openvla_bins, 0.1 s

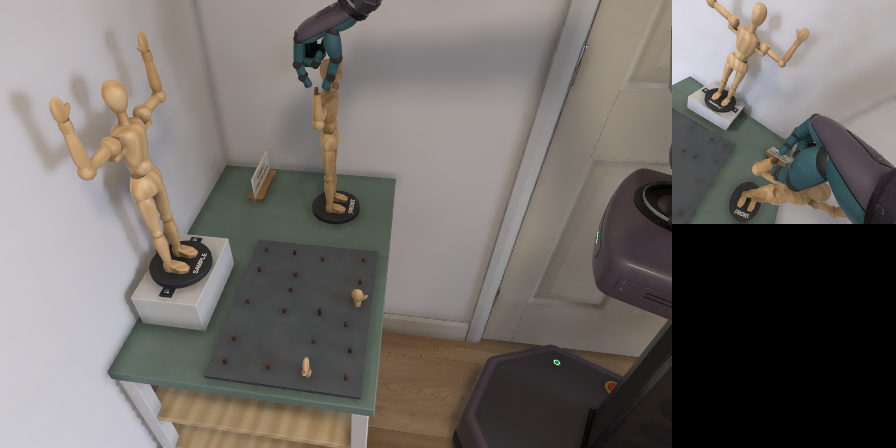R -35 -254 810, -3 73 69, -98 -15 11, 8, tips 15 30 125, 15 63 125, 6 43 74, -10 40 66, -21 39 59. Camera 745, -1 -74 -67

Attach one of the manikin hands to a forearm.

130 130 122 126 132 132 21 128 128 128 128 128 128 128 128 128 128 128 128 128 128 128
